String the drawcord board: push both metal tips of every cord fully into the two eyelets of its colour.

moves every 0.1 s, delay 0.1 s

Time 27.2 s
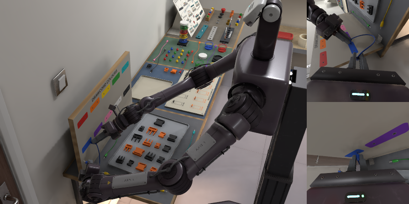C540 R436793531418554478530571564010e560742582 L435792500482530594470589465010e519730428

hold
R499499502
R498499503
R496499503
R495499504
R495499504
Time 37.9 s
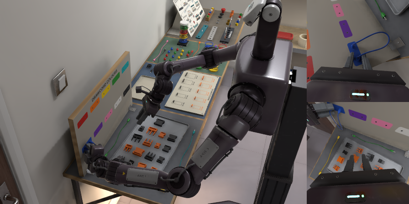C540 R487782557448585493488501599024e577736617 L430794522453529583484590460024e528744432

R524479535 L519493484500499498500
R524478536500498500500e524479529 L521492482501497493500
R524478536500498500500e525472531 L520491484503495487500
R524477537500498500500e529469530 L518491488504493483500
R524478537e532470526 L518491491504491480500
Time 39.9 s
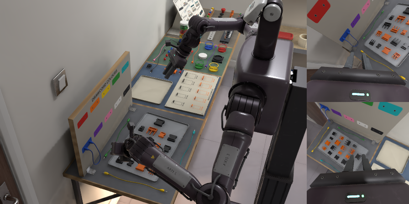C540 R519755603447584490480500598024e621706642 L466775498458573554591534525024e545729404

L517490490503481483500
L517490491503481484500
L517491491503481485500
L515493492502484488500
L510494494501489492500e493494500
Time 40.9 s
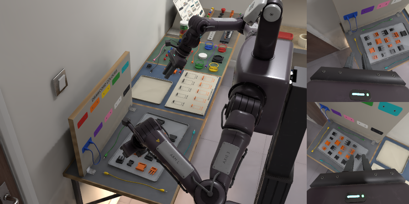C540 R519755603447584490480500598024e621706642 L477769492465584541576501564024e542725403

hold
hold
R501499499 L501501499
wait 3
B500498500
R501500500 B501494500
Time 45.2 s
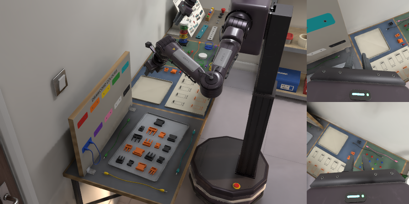C540 R541755744447584490481500598024e644706783 L499769632465584541577500564024e564725544

R502515499e498517500 L502515499e499517501
R502522499e499522500 L502522499e499522501
R501524499e499523500 L501524499e500523501
R501523500e499523500 L501523499e500523501
R501519500e498522500 L501518500e498523502
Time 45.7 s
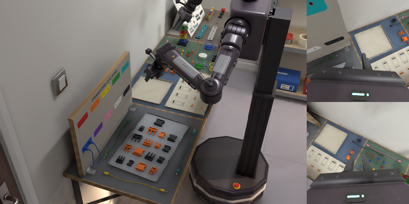C540 R541767744447584490481500598024e644717783 L499781632465584541577500564024e564736544

R501511500e497518500 L501511500e497518502
hold
hold
hold
hold
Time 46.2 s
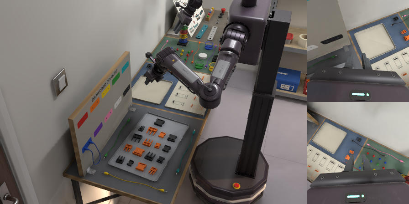C540 R541769744447584490481500598024e644721783 L499784632465584541577500564024e564740544

hold
R496505498500496500500
R490511495500491500500
R482520492500485499500
R475527489501479499500
R471531487501476499500
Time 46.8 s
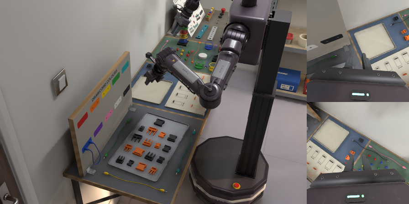C540 R535776742451585481464500593024e635727781 L499784632465584541577500564024e564740544

R470532487501475499500
R470532487501474499500
R470531487502474499500
R470532488502474499500
R471533489502475500500
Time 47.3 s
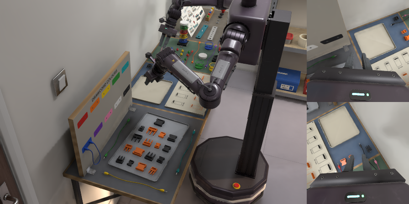C540 R517794735468587462424501565024e609735773 L499784632465584541577500564024e564740544

R476533491502479500500
R482531494502484500500
R490524497501490500500
R496516499501496501500
R500509501
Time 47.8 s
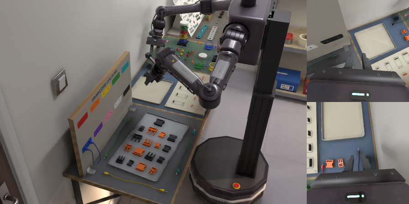C540 R506811731482588455407501538024e591736761 L498784632465584541577500564024e564740544

R502503501500500500500
hold
hold
hold
hold
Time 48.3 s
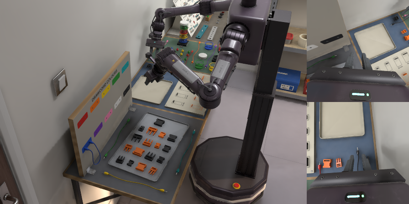C540 R506812731482588456407500538024e591736761 L498784632465584541577500564024e564740544

R501506498
R500514495499499501500
R499523491499498501500
R498529490499498501500
R499526492
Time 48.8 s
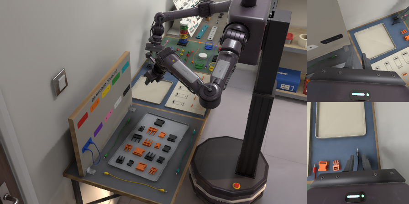C540 R505822728482587454406500535024e588739756 L499784632465584541577500564024e564740544

R501520495
R501512498
R501506500500500500476
hold
hold
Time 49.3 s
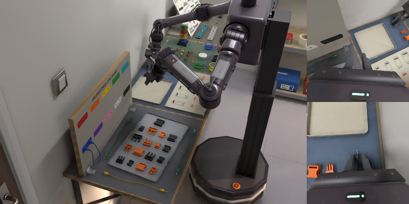C540 R505828726483587454406500535019e586741752 L499784632465584541577500564024e564740544

hold
hold
hold
hold
R502495501
R502487501
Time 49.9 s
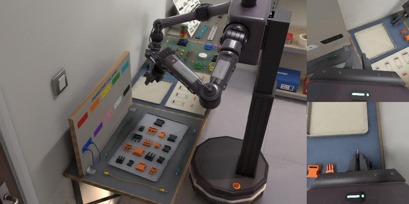C540 R505828727483587454406500535010e586741752 L498784632465584541577500564024e564740544

R502476502
R503467502
R504462502499501500500
R504460502498503501500
R503457501496507502500
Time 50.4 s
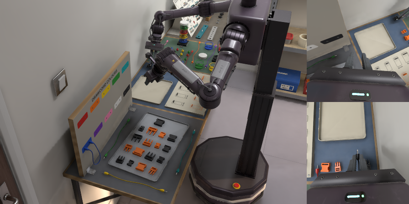C540 R505811728481586453407499537010e592737761 L499784632465584542577500564024e564740544

R503454500494513502500e521494521
R504452500493517503500
R504451499492520505500
R505451499491521506500
R504450500492521506500
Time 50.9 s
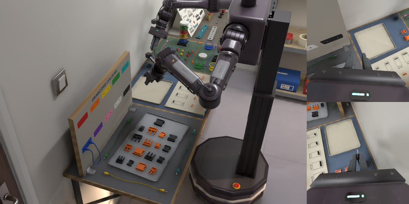C540 R507784727458578453425499566010e608736772 L499784632465584542577500564024e564740544

R503450500493521506500
R503451500493521507500
R503450501494521508500
R504449501495521508500
R504450501495521508500
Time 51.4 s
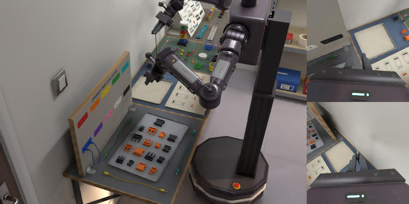C540 R508757728432565468457500590010e621735777 L499784632465584541577500564024e564740544

R504451502496521509500
R504453503497520509500e496488502
R504456502498518508500
R503466502499514506500
R503478501500510504500
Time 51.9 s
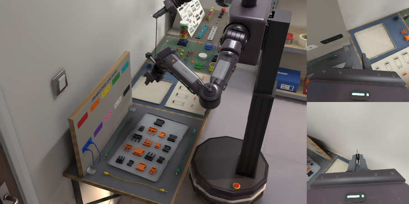C540 R510733729415553492491500600010e619729778 L499784632465584541577500564024e564740544

R502489501500505502500
hold
hold
hold
hold
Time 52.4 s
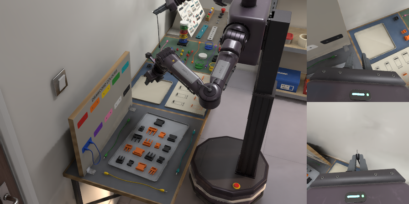C540 R510730729414551496495500600010e617728778 L499784632465584541577500564024e564740544

B500501500
B498506500
B494514500
B490524500
B487533500
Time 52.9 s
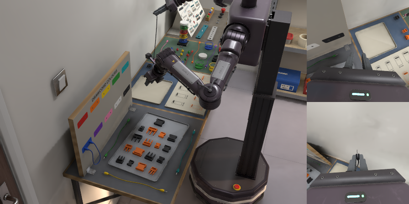C540 R510731725414551496495500600010e617728772 L499784627465584541577501564024e564740538

B484541500
B481547500
B479552500
B477557499
B476559499
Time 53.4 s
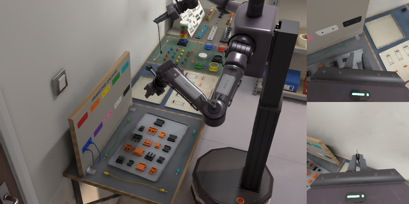C540 R510730695414551496495500600010e617728743 L499784598465584541577500564024e564740509

B475561500
B476560500
B477559500
B478556499
B479551499
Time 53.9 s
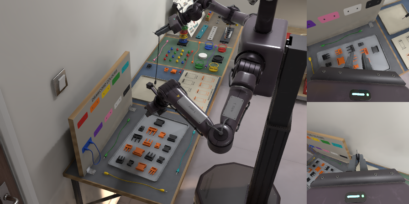C540 R510730659414551496495500600010e618728708 L499784562465584542577500564024e564740474

B482545500
B485538500
B488531500
B491522500
B495513500
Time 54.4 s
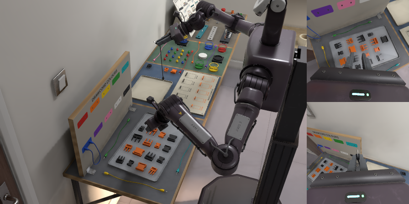C540 R511730637414551496495500600010e618729687 L499784540465584542577500564024e564740453

hold
hold
hold
hold
hold
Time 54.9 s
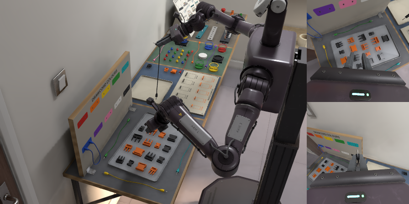C540 R511731638414551496495500600010e618728686 L499784541465584541577500564024e564740451

hold
hold
hold
hold
hold
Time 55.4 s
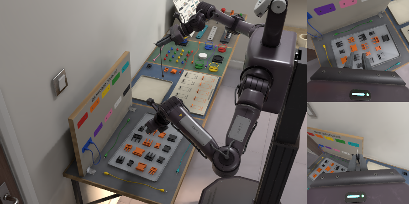C540 R511730637414551496495500600010e618728685 L499784540465584542577500564024e564740451

hold
hold
R501502493500499500500 L502499499500500500503
R499505484500498500500
R496509472500497500500
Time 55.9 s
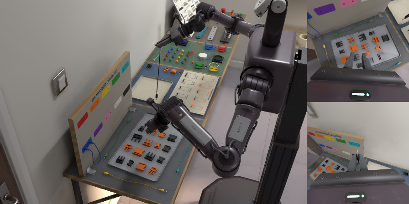C540 R510732634414551495494500600010e616729684 L499784540465584542577500564024e564740451

R494513462500495499500
R494515456500494499500 L500500500500500500503
R494515454500494499500 L501500501500500500529
R494516455500494499500 L503503506501502501500
R495515457500495500500 L504508513501505501500
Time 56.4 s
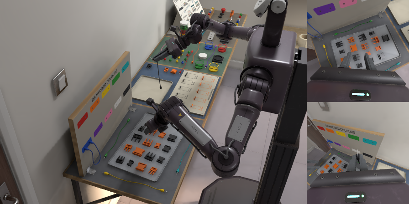C540 R505740610416553486484500599010e602735676 L499785541466584542578500563055e564741452

R496513461500495500500 L506515523502508502500
R496511467500495500500 L507520531503511502500
R497510473500496500500e488503488 L509524536503512502500
R498508478500497500500 L509524539504513503500
R500504484 L510525539504514503500
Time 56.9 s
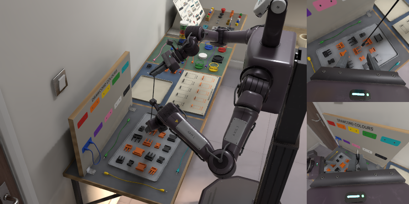C540 R502747593418553480476500597010e594739668 L503797558473580553589500546056e563752460

R501502490499499500500 L510525538504513502500
R501501496 L510524537504513502500
R501500499500499500500 L509522534504512502500
L507516525503509501500
L505510515501505500500
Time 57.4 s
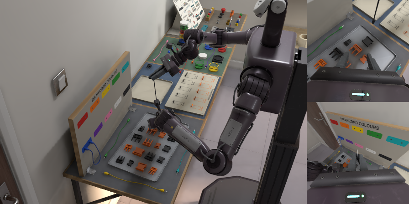C540 R502748590418554478474500597010e592739667 L508809576484575564597500524056e562762471

L503504507501502500500
L502501502
hold
hold
L501499501
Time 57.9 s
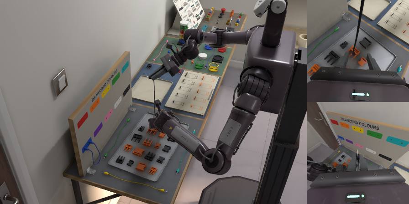C540 R502748590418553478474500597010e592739667 L508811578485575565597500522056e562763472

hold
hold
hold
L501499500
hold
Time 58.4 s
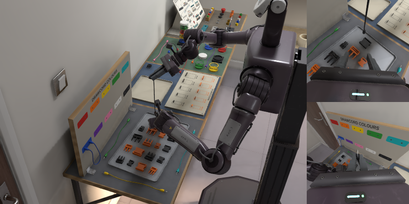C540 R502748590418553478474500597010e592739667 L508811578485575565597500523056e562763472

hold
hold
hold
hold
L501499501
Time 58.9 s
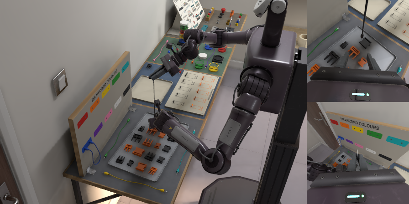C540 R502748590418553478474500597010e592739667 L508811578485575565597500523056e562763472

hold
hold
hold
hold
hold
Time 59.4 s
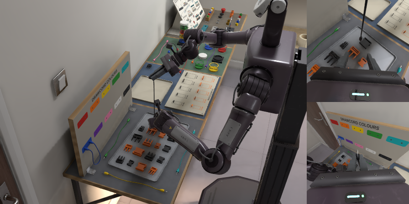C540 R502748590418553478474500597010e592739667 L508811578485575565597500523056e562763472

hold
hold
hold
hold
hold
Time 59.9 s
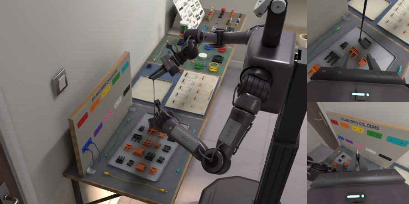C540 R502748590418553478474500597010e592739667 L508811578485575565597500523056e562763472

hold
hold
hold
hold
hold
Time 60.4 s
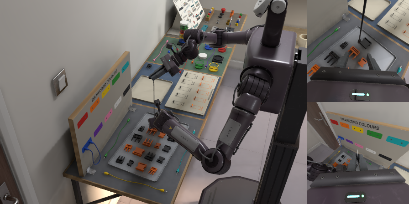C540 R502748590418553478474500597010e592739667 L508811578485575565597500523056e562763472

hold
hold
hold
hold
hold
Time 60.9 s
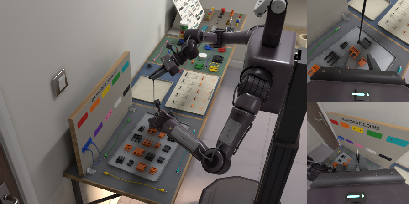C540 R502748590418553478474500597010e592739667 L508811578485575565597500523056e562763472

hold
hold
hold
hold
L500500504500501500470
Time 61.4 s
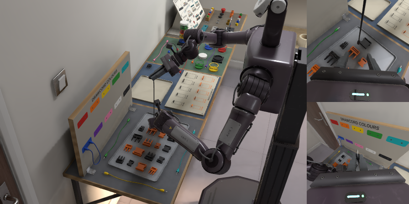C540 R502748590418553478474500597010e592739667 L508811578485575565597500523056e562763472

L499501509
L497502515499500501500
L496502520
L496502520
L497503518
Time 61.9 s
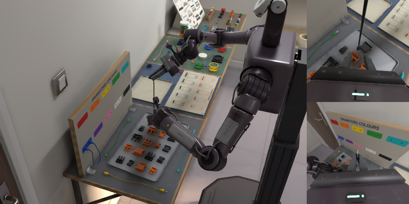C540 R502748590418553478475500597010e592739667 L506812587485575564598501522026e559766480

L498503516500500500500
L499503513
L499501509
L500501505500500500474
L500500502
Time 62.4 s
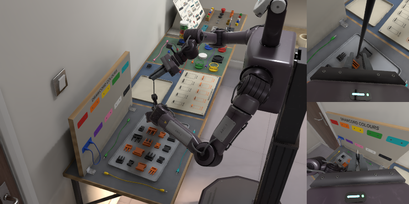C540 R502748590418553478474500597010e592739667 L505814593485575564598500522026e557767486

hold
hold
hold
hold
hold
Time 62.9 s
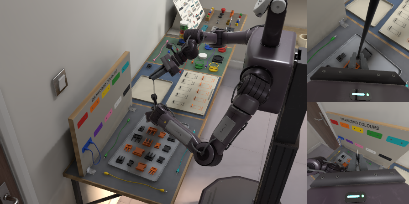C540 R502748590418553478474500597010e592739667 L505814593485575564598500522010e557767486

R500502503499501499500 L498498499500503503500
R499506506499503497500 L495497497500506507500
R497512510498504496500 L490495495501511512500
R495517513497505494500 L486492493501515516500
R495520516496506493500 L483491491501516519500
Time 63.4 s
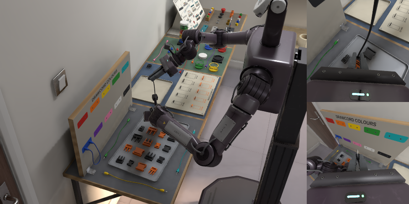C540 R500753594421558481480505598010e593741667 L500812591483572567598517506010e555764483

R495520517496507493500 L483491491500517521500
R494521518497508493500 L483491491500517522500
R494521518497508493500 L483491491500516523500
R494521517496508494500 L483491493500515523500
R494522518496508493500 L484491496499515523500
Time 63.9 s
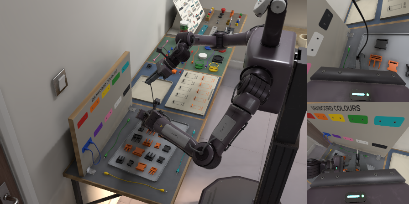C540 R496765604427567488496514599010e595744666 L490807587477563574580555478010e553759476

R493525521496509492500 L486491501498515524500
R492526522495510492500e499501498 L489491507498514524500
R492528523495510492500 L491491511498513524500
R492528524495511492500 L491491514497513524500
R492529524495512491500 L491491515497513525500
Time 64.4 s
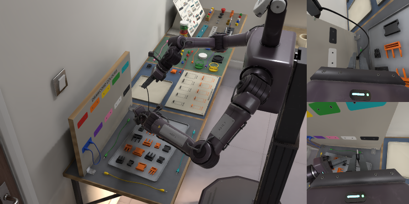C540 R491780616436577494517522596010e595745665 L483803591471554579540582459010e550757477

R491528524495512491500 L492491514497512525500
R490524521496510493500 L492491514496511525500
R488519519497508495500 L492491514496511526500
R484511515498505497500 L492491513496510525500
R483505511 L493491512496508523500
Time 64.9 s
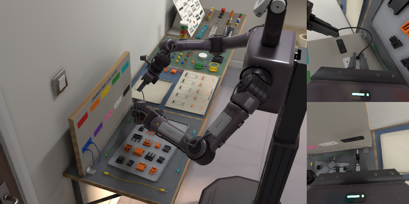C540 R484793627445584498536526590010e591746660 L478799598466543583488586450010e547756480

R486500507 L495493509497506517500
R491499504500500500500 L498495506498504511500
L500497503499502506500
hold
hold
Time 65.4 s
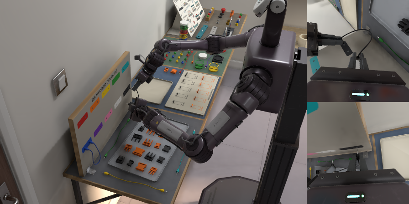C540 R479793629446584498536526589010e588744658 L476797601463539584468580449010e546755482

R501499501
hold
hold
hold
hold
R500499501500501500500
